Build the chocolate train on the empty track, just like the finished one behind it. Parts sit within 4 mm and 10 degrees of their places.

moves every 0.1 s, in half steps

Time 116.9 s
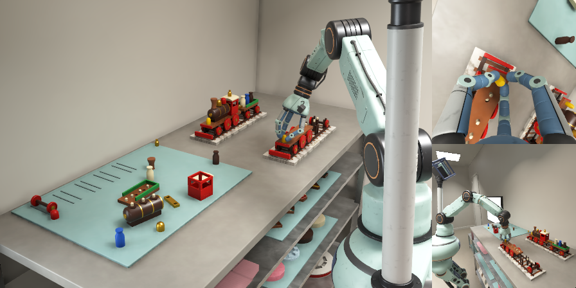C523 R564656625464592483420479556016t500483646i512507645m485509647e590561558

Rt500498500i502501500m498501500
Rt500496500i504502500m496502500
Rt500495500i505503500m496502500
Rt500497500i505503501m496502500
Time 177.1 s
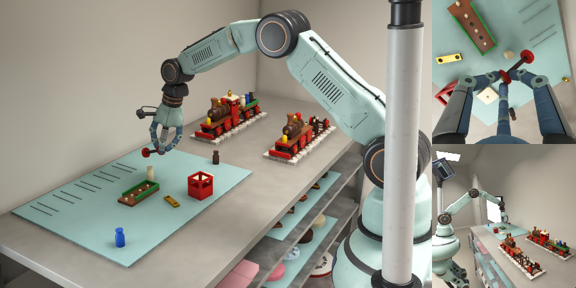C523 R466646577479597510507491599017t500484646i516509647m486507646e543551522

R587488561494504494500
R588488563493504497500
R590490562494504499500
R590488562494504499500
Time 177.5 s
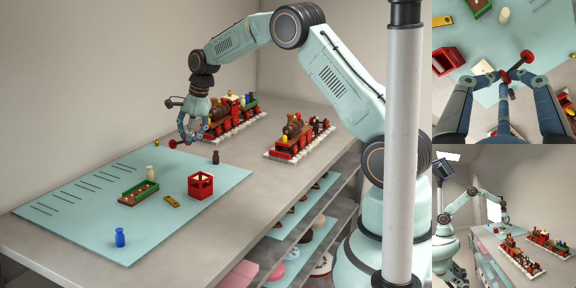C523 R486643590481598506509496599017t500484646i516509646m486507646e552548528

R586488559494504499500
R587488561496504500500
R587488561497504502500
R589488560498506504500
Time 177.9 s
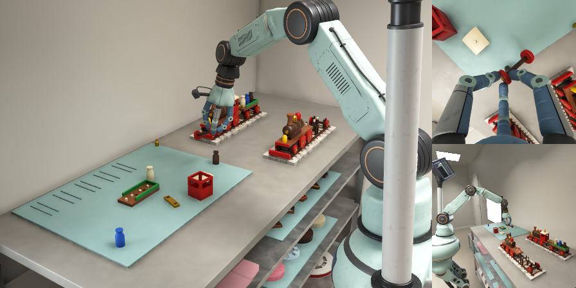C523 R505640604480598503512500599017t500484646i516509646m486507646e561546534

R589490560499506503500
R589490560499504503500
R589488560500504504500
R587488561501504506500
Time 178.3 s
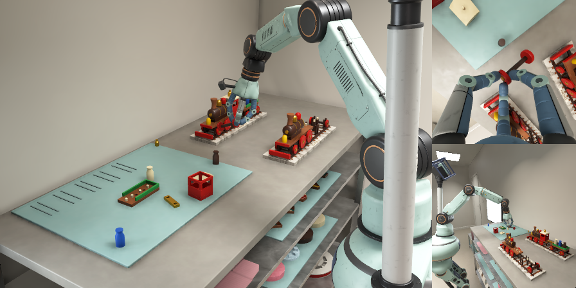C523 R525638617477597503516501599017t500484646i516509647m486507646e570546540

R589488560501504506500
R589488560504502507500
R589488560506502506500
R589490560507502507500
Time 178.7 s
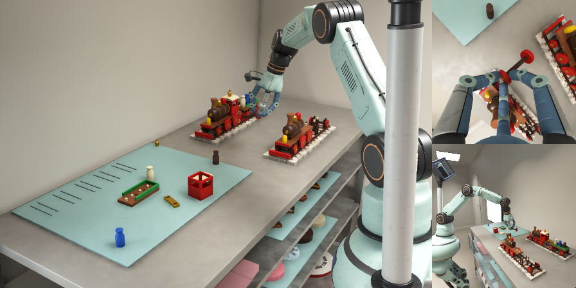C523 R545635630472596506518499598017t500484646i516509646m486507646e580548546

R588490558507502507500
R588488558509500506500
R589488560511500507500
R591488559511498507500
